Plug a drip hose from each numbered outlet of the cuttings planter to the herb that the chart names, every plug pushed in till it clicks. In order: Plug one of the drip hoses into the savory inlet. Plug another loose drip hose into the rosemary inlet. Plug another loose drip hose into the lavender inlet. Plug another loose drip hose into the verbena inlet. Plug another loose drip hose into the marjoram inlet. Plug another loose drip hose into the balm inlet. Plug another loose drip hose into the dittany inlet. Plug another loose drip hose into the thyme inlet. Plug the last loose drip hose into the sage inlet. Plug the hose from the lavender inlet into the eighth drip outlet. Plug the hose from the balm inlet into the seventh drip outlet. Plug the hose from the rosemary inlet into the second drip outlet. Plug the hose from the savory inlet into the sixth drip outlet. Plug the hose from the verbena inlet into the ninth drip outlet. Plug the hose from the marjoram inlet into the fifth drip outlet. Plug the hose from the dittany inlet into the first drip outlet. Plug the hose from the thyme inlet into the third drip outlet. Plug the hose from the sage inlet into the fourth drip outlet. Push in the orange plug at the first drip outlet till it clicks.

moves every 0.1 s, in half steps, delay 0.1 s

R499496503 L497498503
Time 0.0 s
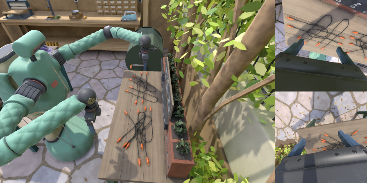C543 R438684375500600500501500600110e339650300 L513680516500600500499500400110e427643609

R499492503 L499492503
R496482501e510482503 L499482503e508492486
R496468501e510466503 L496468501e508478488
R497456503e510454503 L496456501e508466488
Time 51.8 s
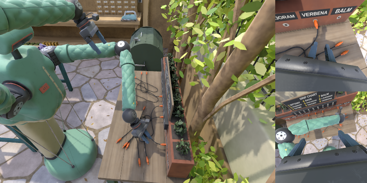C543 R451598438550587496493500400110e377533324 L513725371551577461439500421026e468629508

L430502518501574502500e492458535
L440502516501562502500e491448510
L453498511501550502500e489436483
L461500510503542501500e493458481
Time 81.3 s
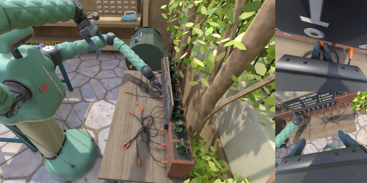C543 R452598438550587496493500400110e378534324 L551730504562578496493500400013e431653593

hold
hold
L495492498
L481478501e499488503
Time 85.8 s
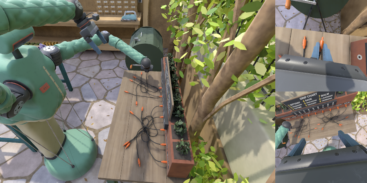C543 R451598438550587496493500400110e377534323 L524728568518580557595500469012e414653609

L532494484501574497500e472492521
L532494484499576498500e468492523
L531494480499576498500e466494523
L532492482501576497500
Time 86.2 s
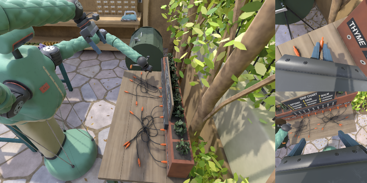C543 R452598439550587496493500400110e378534323 L531727564546580539564500423012e406651614

L531492480501576497500
L532494482499578498500
L534498483499574498500e489498506
L537500484499568498500e502492499
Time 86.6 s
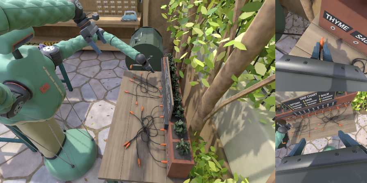C543 R451598438550586496493500400110e378534323 L539727561561579509513501401012e400651618

L542508487499544498500
L544516492497518499500
L530510493
L510502498500502500500
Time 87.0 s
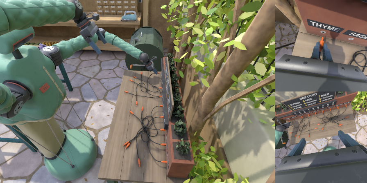C543 R452598438550587496493500400110e378534323 L547730559562579495493499400012e404651615

hold
hold
hold
hold
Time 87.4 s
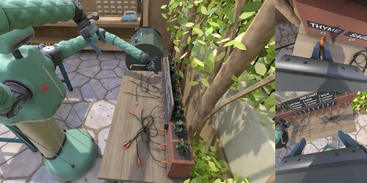C543 R451598439550586496493500400110e377534323 L547730559562579495492500400012e404651615

L509498497
L520500497
L522498496
L518496497
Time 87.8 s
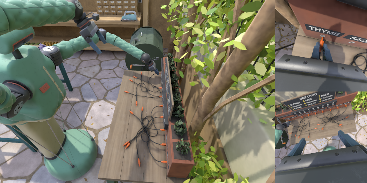C543 R452598438550587496493500400110e377534323 L551730559561579495492500400012e407651613

L516494496
L518494496501500502500
L520494497
L519494495
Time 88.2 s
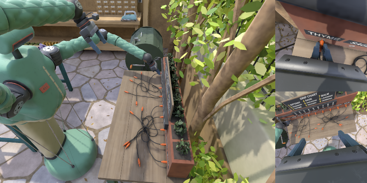C543 R451598439550586496493500400110e378534323 L554730559560580495492500400012e410651612

hold
L512496498500500496500
L507496497500500489500
L507498497499500485500
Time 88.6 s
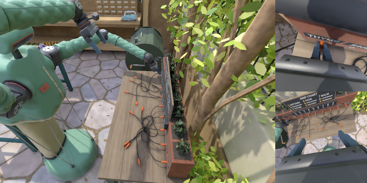C543 R451598439550586496493500400110e378534323 L555730559561579496493500400012e410652611

hold
hold
L503496497
L499496498501500497514
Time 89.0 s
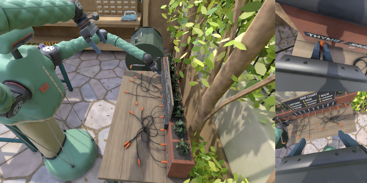C543 R452598439550587496493500400110e378534323 L555730559564577495493500400012e409652612

hold
L499496496499500498500
hold
L496492500
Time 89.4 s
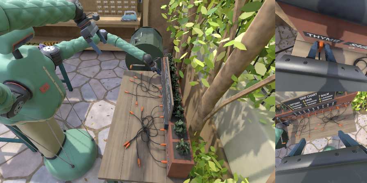C543 R452598438550587496493500400110e378534323 L555730558564577495493500400026e409653612

L481478501e495488504
Re516498509 L463464499500496500508
L434464495500480500500e469492520
Re516496509 L406474488501460502500
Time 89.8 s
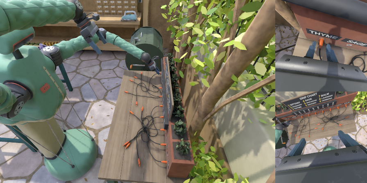C543 R451598439550586496493500400110e377534323 L548725558565576499499500400034e403649616

L401494481500444504500e486516507
L412496475500432504500e515510490
L416508474498426507500
L419502472498424505500
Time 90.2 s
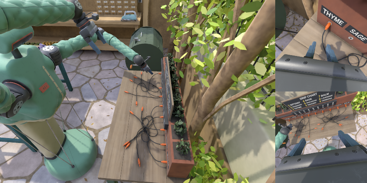C543 R451598438550586496493500400110e378534323 L530725555558578523538499407034e401650617

L415504472498424505500
L414502474498424505500e549510467
L412504475498422505500
L413504473497422503500
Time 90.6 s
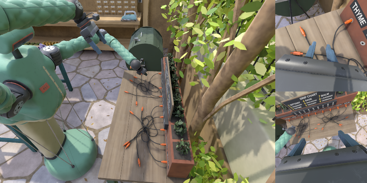C543 R451598439550587496493500400110e378534324 L510726549532581550585499447034e409653612

L415504472495424504500
L415504472495426504500e530520476
L416504474495426504500e523518481
L420502474496428501500e516520486
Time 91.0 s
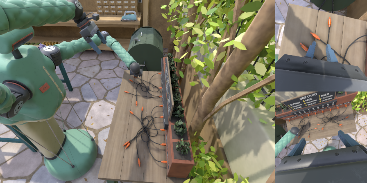C543 R452598439550587496493500400110e378533324 L493727543501583555600499500034e413656609

L434502478496442501500
L451500484498458501500
L473498491499476503500
hold
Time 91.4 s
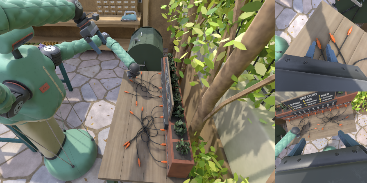C543 R451598439550586496493500400110e378534324 L482728540483584551595500531034e413659608

hold
hold
L496510501502500499500
L497526503504500500500
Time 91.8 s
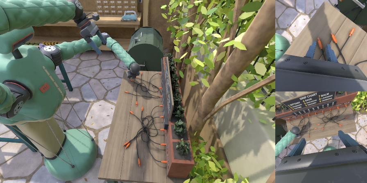C543 R452598438550587496493500400110e378534324 L482729540482584551595500532034e413660608

L496536506507500502500
L496540506507500502500
L496534506
L495526504
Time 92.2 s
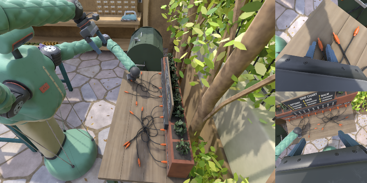C543 R452598439550587496493500400110e378534324 L482738542481581555595500532034e414663607

L496512501
hold
hold
L497496499500500500466
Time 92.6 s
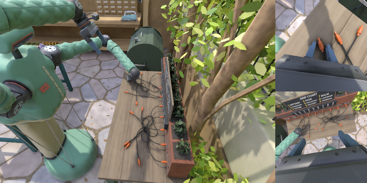C543 R451598439550586496493500400110e378534324 L482739542481582555595500532034e414664607

hold
hold
hold
hold
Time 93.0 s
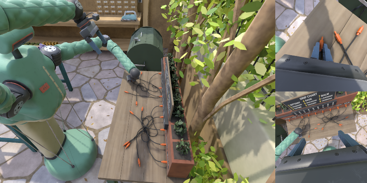C543 R452598438550587496493500400110e378534324 L482739542481582555595500532013e414664607

hold
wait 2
L500476494e511488494
L504456488500504500500
L521442482500518500500
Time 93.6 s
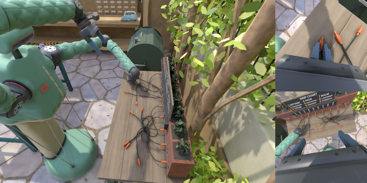C543 R452598439550587496493500400110e378534324 L482737542482582555595500532013e415661607

L536444482503532501500
L554460484502550499500
L563484487502564499500
L568494488502570499500e514482491
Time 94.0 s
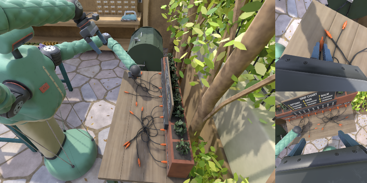C543 R451598438550587496493500400110e378534324 L491728539498581558600500503013e418658605

L568494488502572499500e506478498
L570492489501572497500
L569494489501572497500
L568494488499572498500
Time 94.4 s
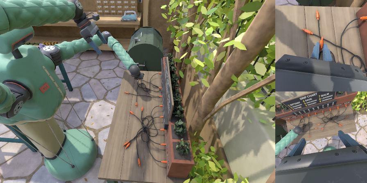C543 R451598439550587496493500400110e378533324 L507727537528580553588501453013e417654606

L568494488499572498500e482490515
L569494489499572498500e482486515
L570494489499572498500
L569494489499572498500
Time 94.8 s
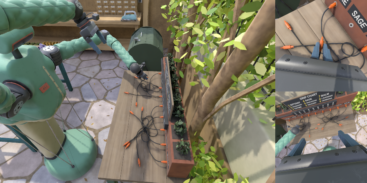C543 R451598439550587496493500400110e378534324 L522727534551580531551501414013e413651610

L569494489499570496500
L570498489499566496500e502492499
L570502489499560496500
L563508492499538498500
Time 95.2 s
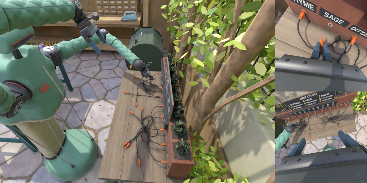C543 R451598439550586496493500400110e377534324 L537727532561579503504501400013e412650610

L545514494
L524508495
L506500498
hold
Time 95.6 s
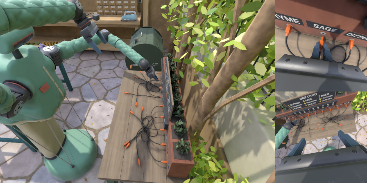C543 R452598438550587496493500400110e377534324 L546730531561579496493500400013e415651608

hold
hold
hold
L509500497
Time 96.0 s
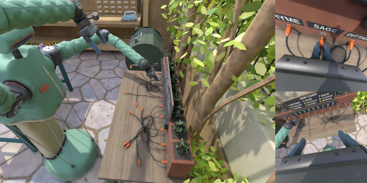C543 R451598439550586496493500400110e377534324 L546730532561579496493500400013e415651608

L520500497
L520498497
L516496498
L516496496
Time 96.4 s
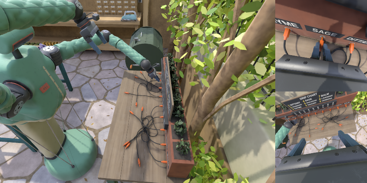C543 R452598438550587496493500400110e377534324 L550730531561579496493500400013e418652606

L518496497500500500500
L518496497
L522496496500500500500
L520496497
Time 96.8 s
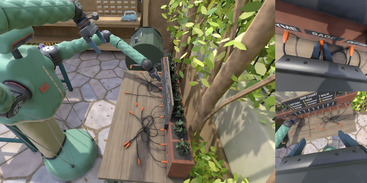C543 R451598439550586496493500400110e378534324 L551730531559580496493500400013e420652604

L518496497500500494500
L512498498500500487500e503502497
L512498498499500485500e503506497
hold
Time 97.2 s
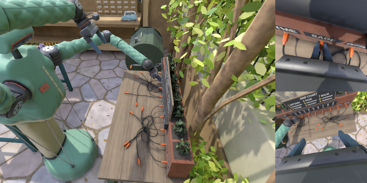C543 R451598439550587496493500400110e378534324 L553730531562579496493500400013e420651604

L511498496499500492500
L511498496
hold
hold
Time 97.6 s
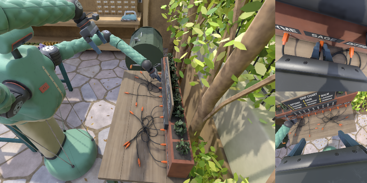C543 R451598439550587496493500400110e378534324 L553730531563577496493500400013e419652604

L506498498
L499496498499502496513
hold
L499496496
hold
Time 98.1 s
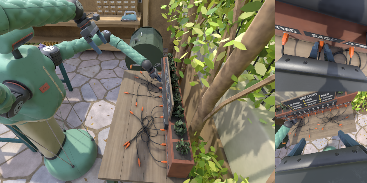C543 R452598438550587496493500400110e378534323 L553731531564577495492500400026e419652605

L493490498
L481476501
L465464498500504500500
L436466483501522502500
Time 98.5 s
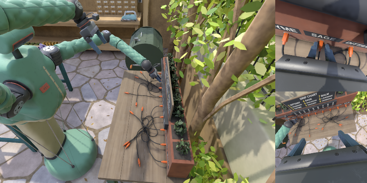C543 R451598439550587496493500400110e377534324 L550728531564576495492500400026e416651607

L413476468501542502500e455484534
L419486453501558504500
L436494443501568504500e490478508
L454500438501570504500e509484495
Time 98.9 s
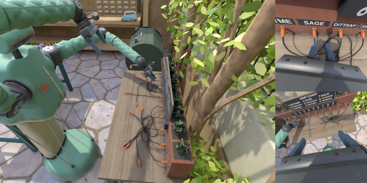C543 R451598439550586496493500400110e377534323 L535724524558578475460500409026e407647613

L466500442501566504500e517496489
L466498442503566503500e527508481
L465496440503568503500
L462496439503570503500
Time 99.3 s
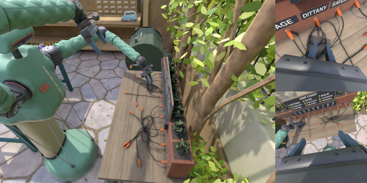C543 R452598438550587496493500400110e378533324 L527725512537580453421501439026e410647611

L459500436503574503500
L461500436504574500500e556524456
L462500437504574500500e562516449
L461500436504574500500e565516444
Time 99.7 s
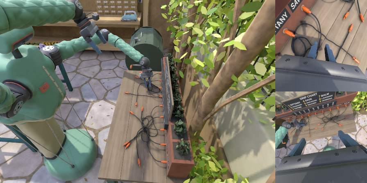C543 R451598439550586496493500400110e378533324 L519725498507582443401500489026e420650604

L462500437504572500500e565520440
L461498436504574499500e570516431
L462500439506572498500e566514431
L462500437506572498500e570506423
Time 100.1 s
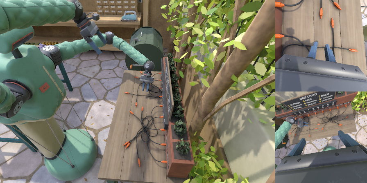C543 R452598438550587496493500400110e378533324 L511726485477583450409500542026e432653592

L461498436503574497500e568504419
L461500436503576497500e565506416
L460500438505574496500e560504416
L460502438503572497500e559502412
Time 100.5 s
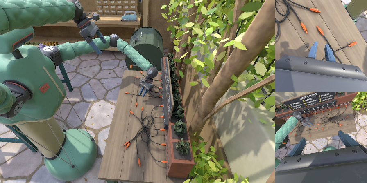C543 R451598438550587496493500400110e377533324 L504727472457585471445500584026e445652577

L462500437502574495500
L466500436502574495500e551500408
L469498435500574496500e551482402
L474500437500572496500e544482407
